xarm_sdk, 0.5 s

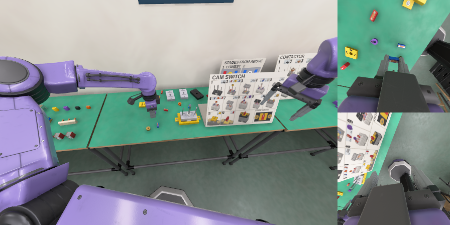R 480 -360 257, 0 0 -100, -64 -76 0, 94. L 501 167 97, 0 0 -100, -91 -41 0, 29. Base. Camera 126 12 585, 63 10 -77, 16 -99 0
right.set_servo_cartesian([480.1, -360.3, 257.4, 180.0, -0.1, -40.1])
right.set_gripper_position(850)
left.set_servo_cartesian([500.8, 167.2, 97.3, -179.9, 0.2, -65.6])
left.set_gripper_position(259)
base.move(0.0, 0.0, 0.0)

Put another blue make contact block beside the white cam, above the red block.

right.set_servo_cartesian([480.1, -360.2, 257.6, 180.0, -0.1, -40.1])
left.set_servo_cartesian([542.9, 19.4, 140.1, -179.9, 0.1, -72.9])
left.set_gripper_position(1)
